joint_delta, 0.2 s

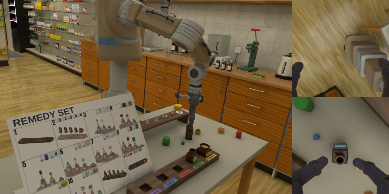R joints 71 62 -104 105 -62 -17 61, 295 -398 87, 0 -1 -100, 35 94 0, 43, tips 0 -30 146, 0 30 146. L joints -26 146 35 115 -60 41 -114, 344 323 418, 0 0 -100, 0 -100 0, 126, tips 0 75 146, 0 -74 147. Torso joints 684. Base. Camera -167 -1325 547, 24 91 -33, 97 -23 6

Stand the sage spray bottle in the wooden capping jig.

R478490496476526494483491t500506498i500491498 B500500500
